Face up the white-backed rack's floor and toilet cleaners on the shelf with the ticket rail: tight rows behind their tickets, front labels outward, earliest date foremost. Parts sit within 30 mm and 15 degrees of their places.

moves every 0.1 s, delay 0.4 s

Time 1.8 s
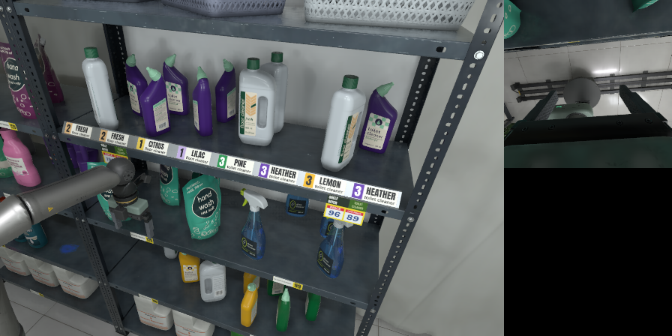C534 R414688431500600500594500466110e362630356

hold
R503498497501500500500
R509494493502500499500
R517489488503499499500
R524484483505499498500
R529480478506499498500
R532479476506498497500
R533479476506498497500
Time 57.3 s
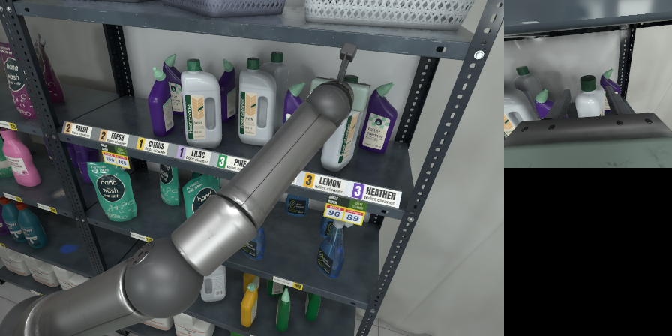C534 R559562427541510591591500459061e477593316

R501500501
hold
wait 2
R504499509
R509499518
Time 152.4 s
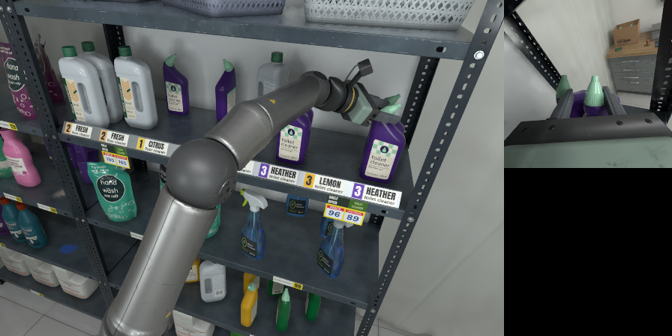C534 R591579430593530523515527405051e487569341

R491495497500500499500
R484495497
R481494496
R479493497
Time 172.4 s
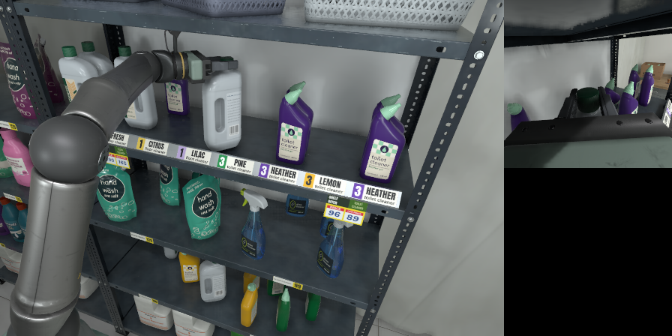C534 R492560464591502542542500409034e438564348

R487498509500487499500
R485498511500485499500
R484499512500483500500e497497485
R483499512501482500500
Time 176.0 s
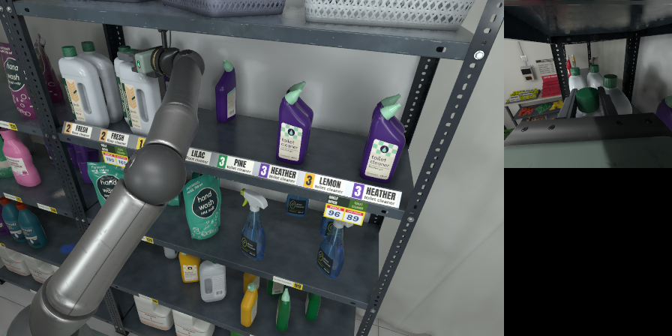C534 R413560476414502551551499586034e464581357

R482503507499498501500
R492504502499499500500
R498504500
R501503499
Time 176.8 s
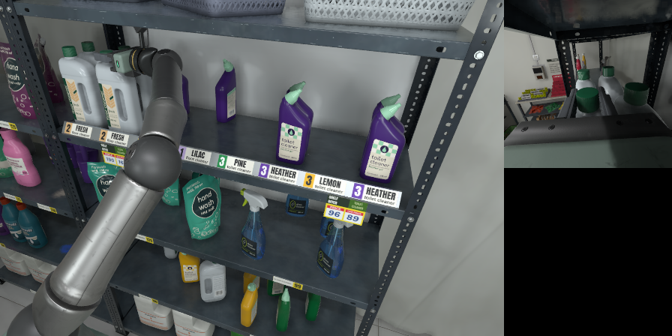C534 R396563481410502543543500590034e460583369

hold
hold
hold
hold
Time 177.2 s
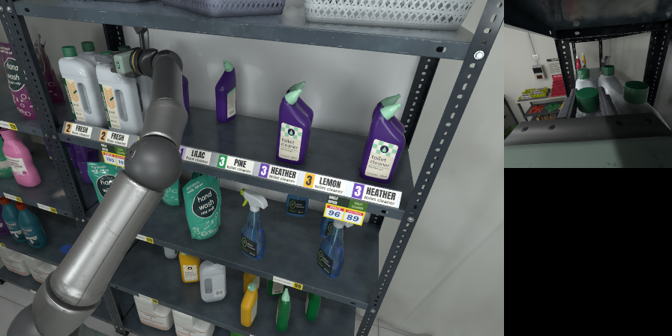C534 R396563481410502543543500590034e460583369

R499500499500500500522
hold
hold
R501499500
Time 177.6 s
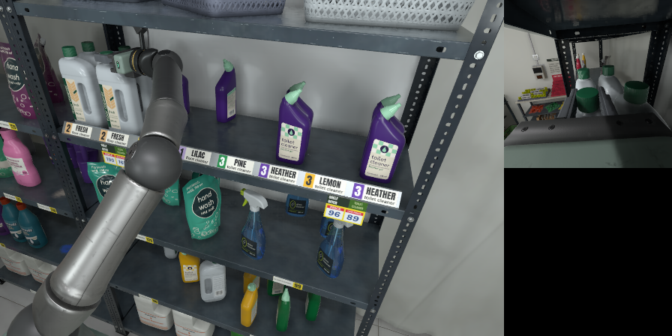C534 R396563481410502543543500590034e460583369

R501498500
R500495500
R504494497
R510495494
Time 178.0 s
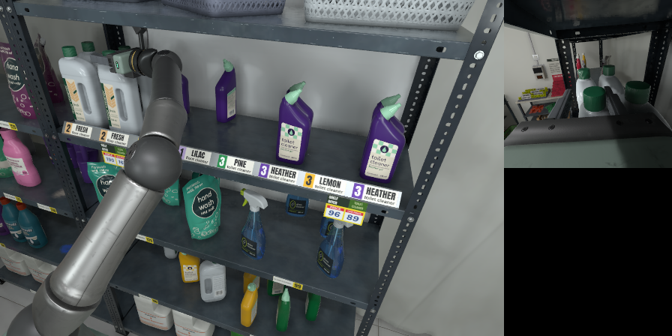C534 R396563481410502543543501590056e460583368

R516499492
R519501489501499500500
R523500490500501500500
R528499496497504501500
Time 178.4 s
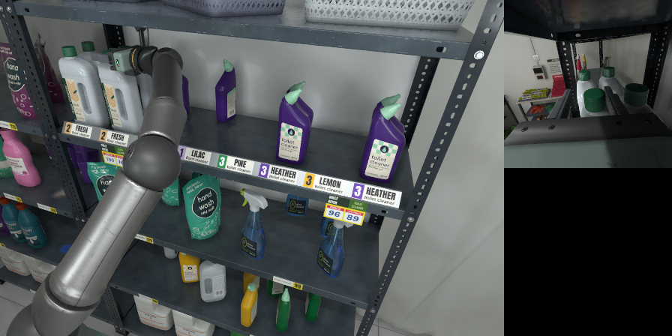C534 R397561480410502543543500590056e460582368

R527498504494507502506
R526499514492511503500
R524501520491513503500
R522503522490514503500
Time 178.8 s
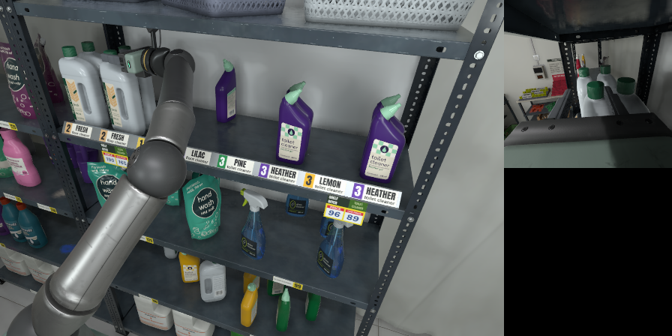C534 R407561477410502544544501590056e463582364

R520505523490514504500
R519505523491514505500
R519506524491515505500
R518507524491515505500
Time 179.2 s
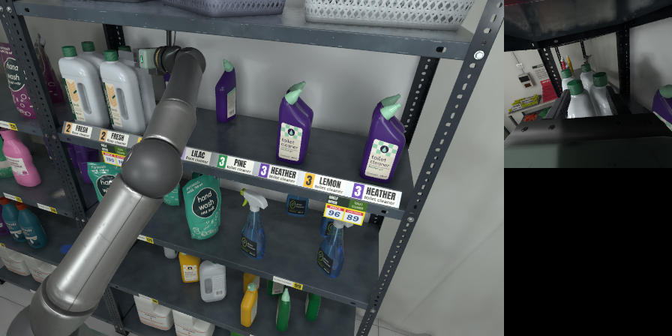C534 R418561483419505558558514580062e462581362

R516508523492514505500
R516510523492514505500
R516511524492515505500
R514512524493515506500
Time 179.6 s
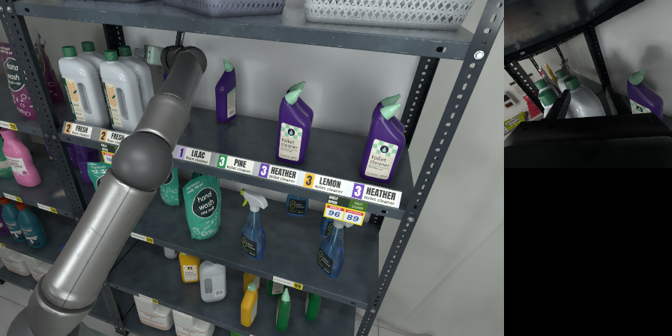C534 R426564494433510574573529562062e458578363

R513512523493514506500
R513512521493514506500
R510510517495512505500
R507507512497509503500
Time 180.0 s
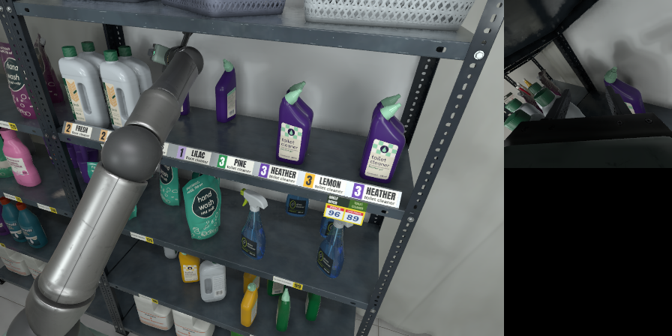C534 R433568505450515585581542541062e453577367

R505504508498505502500
R502502503499502501500
hold
hold
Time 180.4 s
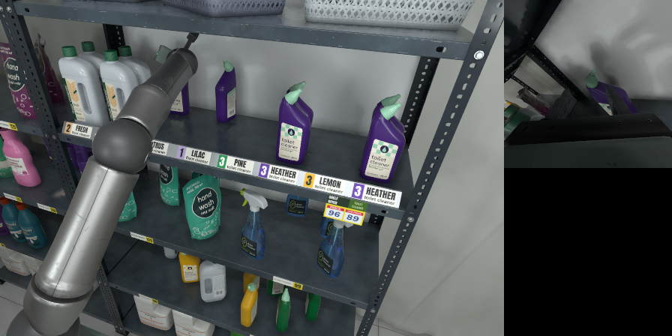C534 R437573514465520591583552521062e447576371

hold
hold
hold
R499500501
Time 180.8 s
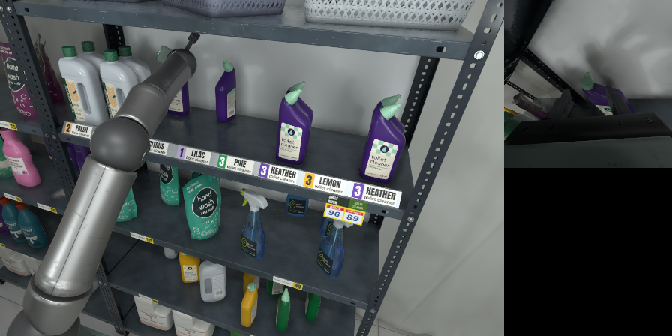C534 R438574515468521592583553517062e445576373

hold
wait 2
R499501509
R496501520
R493504527
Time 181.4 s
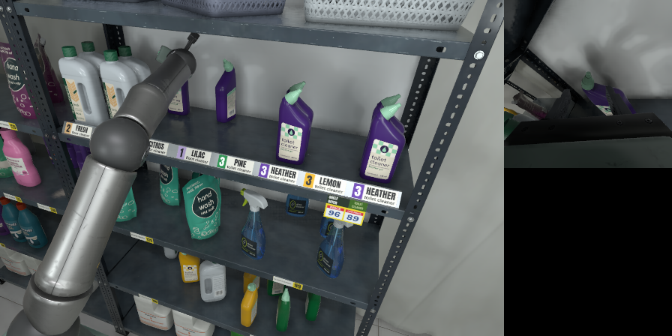C534 R438574516467521592583553517062e445576373

R491504528
R492505525
R493506520
R495505510
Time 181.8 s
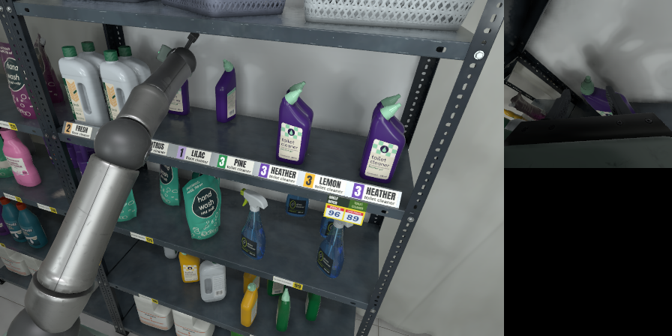C534 R437574521467521592583553517062e444578378

R497503504
R499501501
hold
hold
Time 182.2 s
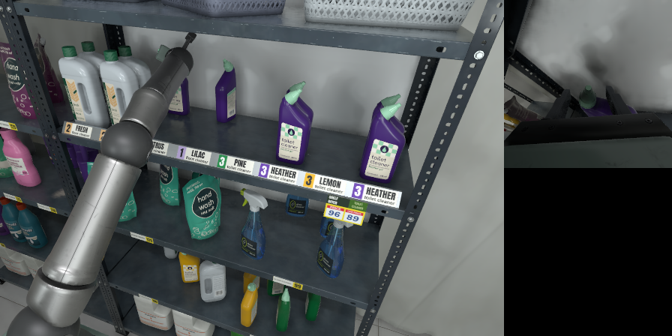C534 R433577531467521592583553517062e441586389

R500500499500500500460
R500500500500500500460
R501500500500500500460
hold
R500500500
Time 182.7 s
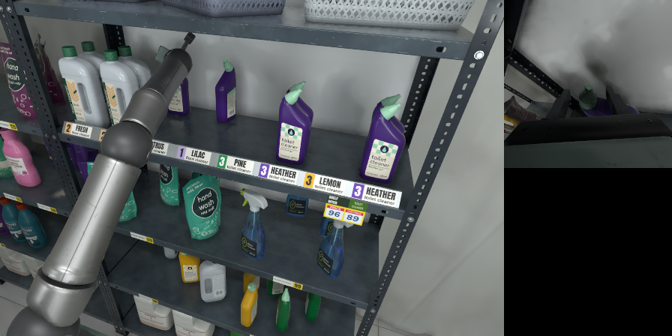C534 R432577532467521592583553517062e441586390

R500500500500500500460
R500501500500500500470
hold
R500500500
R500495500
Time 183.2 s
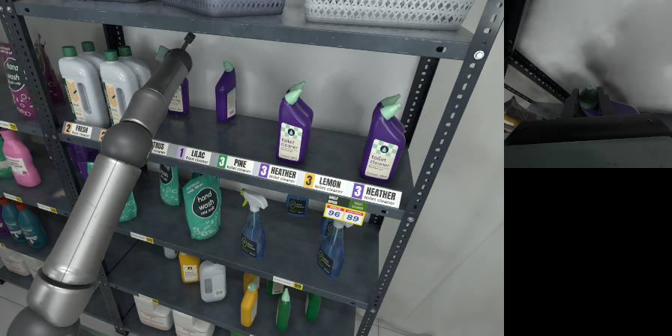C534 R432577532467521592583553518029e441586390

R500491500
R500490499
R499494499
R500496500
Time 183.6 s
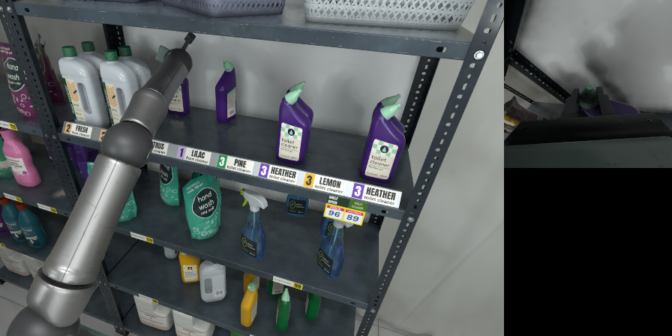C534 R432577532467521592583554517029e441586390

hold
hold
hold
hold
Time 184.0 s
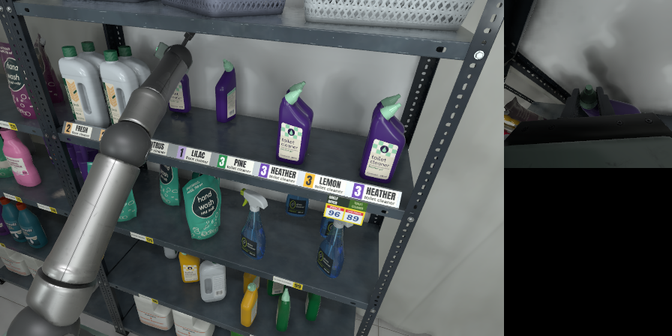C534 R432575532467521592583553517028e440586391

R503499497500502499500
R508499494500506500500
R513498489500510500500
R516498486500513500500
R520499483500515500500
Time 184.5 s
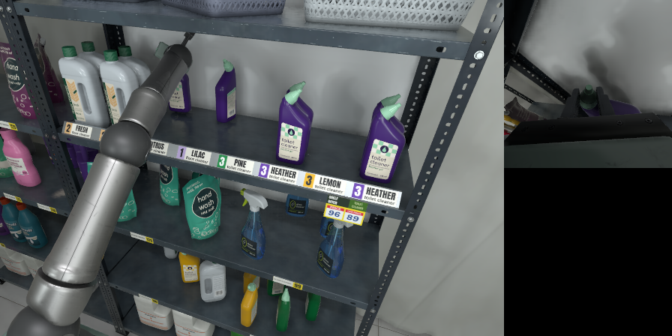C534 R433575532468521592583553517028e440586391

R522499481500517500500
R524499479500518500500
R523499477501518500500
R526499475501518500500
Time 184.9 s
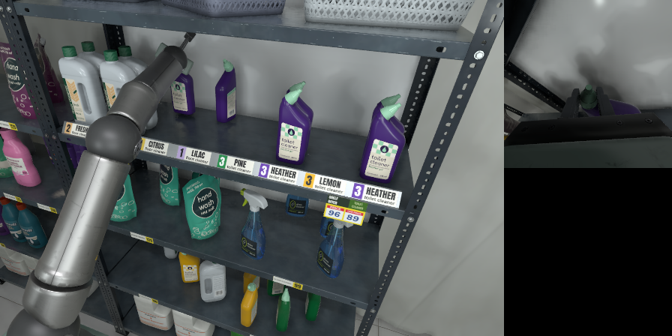C534 R439575527483521596585553503028e438580384

R528498473500518500500
R529498471500517500500
R530498470501517500500
R531498467500516500500
